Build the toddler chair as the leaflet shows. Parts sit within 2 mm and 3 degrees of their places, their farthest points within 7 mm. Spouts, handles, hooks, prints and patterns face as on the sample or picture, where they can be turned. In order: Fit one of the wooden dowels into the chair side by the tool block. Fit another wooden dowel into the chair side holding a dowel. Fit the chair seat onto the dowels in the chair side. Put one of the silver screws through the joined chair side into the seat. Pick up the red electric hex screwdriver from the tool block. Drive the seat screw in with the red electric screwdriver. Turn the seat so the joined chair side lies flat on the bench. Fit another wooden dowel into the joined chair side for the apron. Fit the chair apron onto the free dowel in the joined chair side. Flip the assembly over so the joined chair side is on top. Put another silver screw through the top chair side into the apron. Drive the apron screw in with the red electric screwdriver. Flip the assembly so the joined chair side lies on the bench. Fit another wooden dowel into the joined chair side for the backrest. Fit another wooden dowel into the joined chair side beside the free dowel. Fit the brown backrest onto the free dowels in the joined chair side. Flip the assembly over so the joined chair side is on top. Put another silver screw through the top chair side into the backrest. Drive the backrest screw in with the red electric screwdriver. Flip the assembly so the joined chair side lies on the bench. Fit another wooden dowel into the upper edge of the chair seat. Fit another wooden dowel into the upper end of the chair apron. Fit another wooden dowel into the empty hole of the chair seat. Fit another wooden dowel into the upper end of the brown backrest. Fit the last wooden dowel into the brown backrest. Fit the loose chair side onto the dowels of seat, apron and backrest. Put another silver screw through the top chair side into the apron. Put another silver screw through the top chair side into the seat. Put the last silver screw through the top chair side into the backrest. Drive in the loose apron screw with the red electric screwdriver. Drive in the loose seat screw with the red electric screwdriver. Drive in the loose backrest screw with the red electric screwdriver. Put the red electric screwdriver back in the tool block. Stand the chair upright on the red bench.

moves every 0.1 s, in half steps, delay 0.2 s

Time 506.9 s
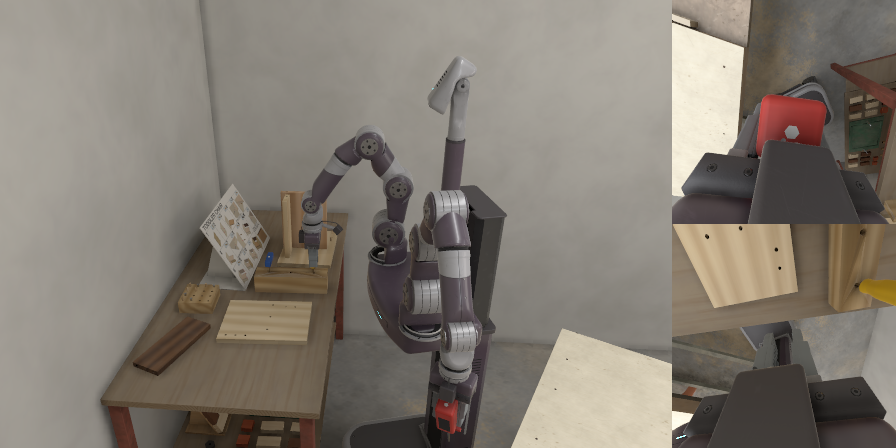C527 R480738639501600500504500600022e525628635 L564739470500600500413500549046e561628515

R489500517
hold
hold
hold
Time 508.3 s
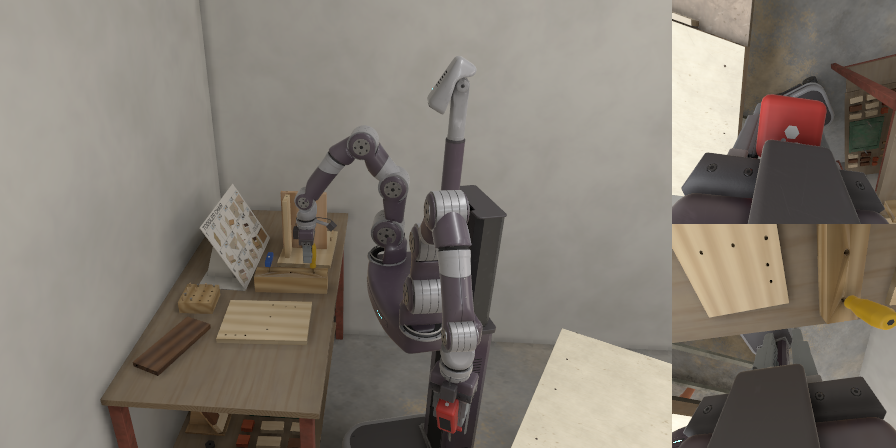C527 R475738644500600500503500600022e521629637 L566739470500600500412500548046e561628515

B487498559
B486498564
B486498563
B487498556
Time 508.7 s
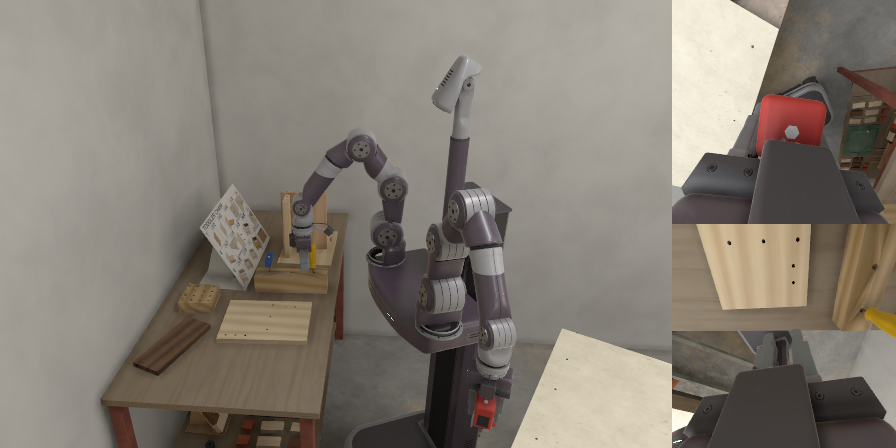C527 R473738631500600500487500599022e519629632 L589739473500600500406500534046e576628517

B490498544
B494499528
B498500513
B499499512
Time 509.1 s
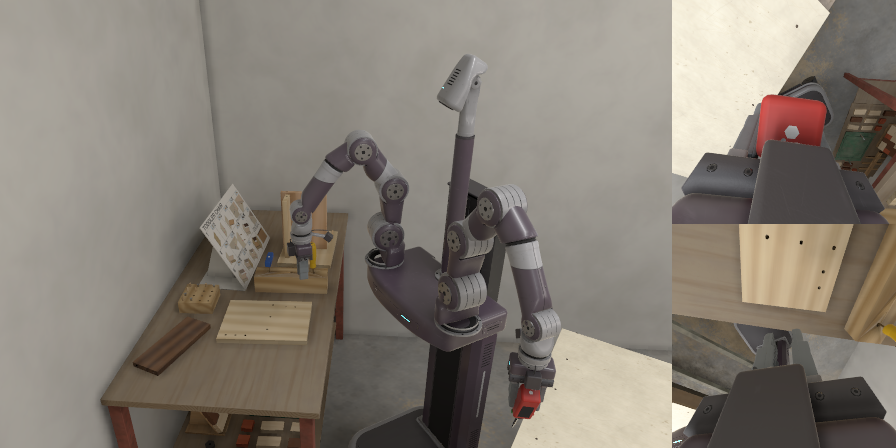C527 R473738618500600500472500596022e517629626 L613739480500600500402500518046e593628522

B498498525
B496497542
B495496555
B495495562
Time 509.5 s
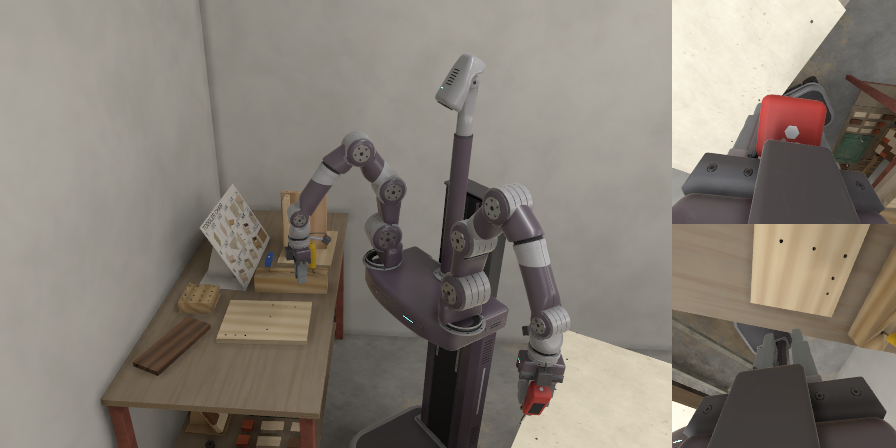C527 R471738614500600500467500595022e516629623 L617739483500600500401500514046e598628524

B495495563
B495495558
B496496549
B497497535
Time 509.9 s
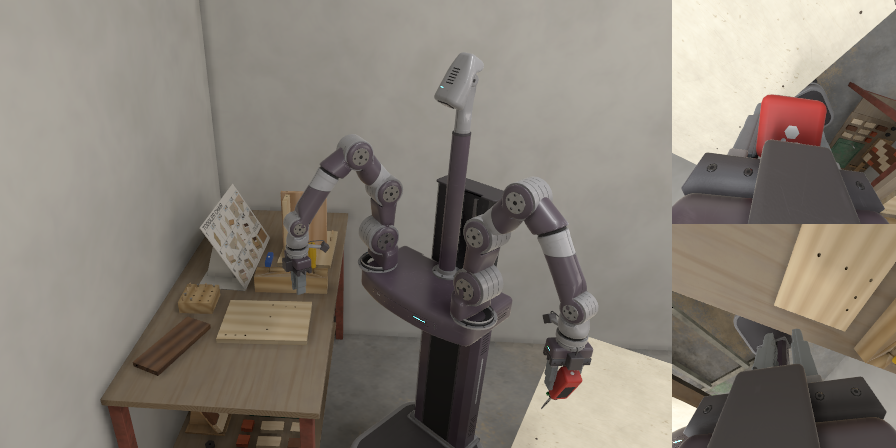C527 R471738596500600500449500586022e513629615 L640739497500600500400500494046e611628532

L500498500 B499499518
B500499510
B499497519
B498495536
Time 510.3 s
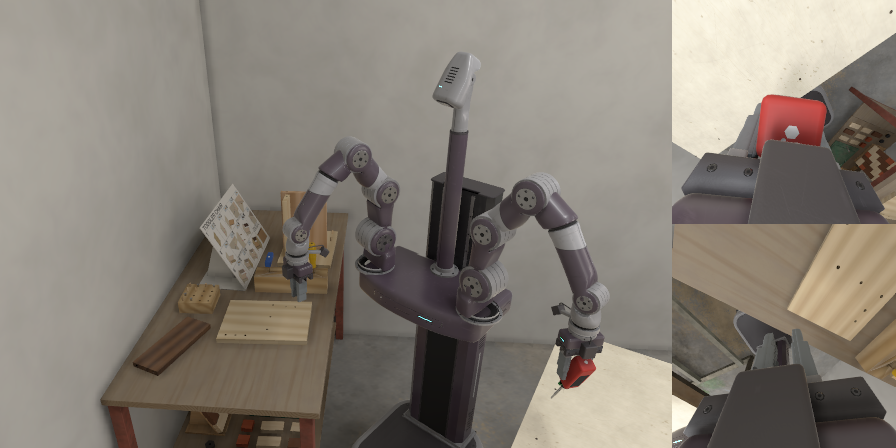C527 R472738588500600500441500581022e511629610 L649739505500600499401500485046e618628538

B498493551
B497491560
B497490563
B497491561
